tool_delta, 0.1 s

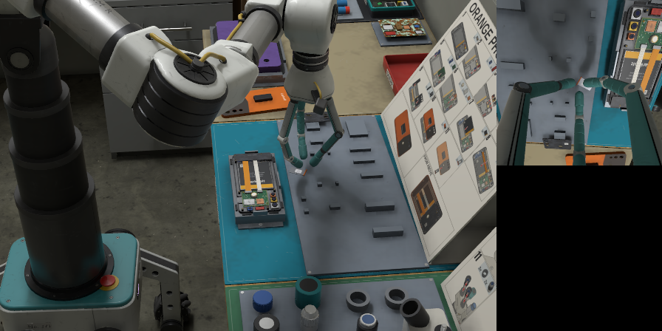R 101 924 1185, 0 100 0, -94 0 35, 15, tips 0 -14 200, 12 7 199, -12 7 199. Base. Camera 958, 0 62 78, 100 0 0

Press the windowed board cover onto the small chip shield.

R499500488500500501504t500496500i504501500m497502500 B500500500
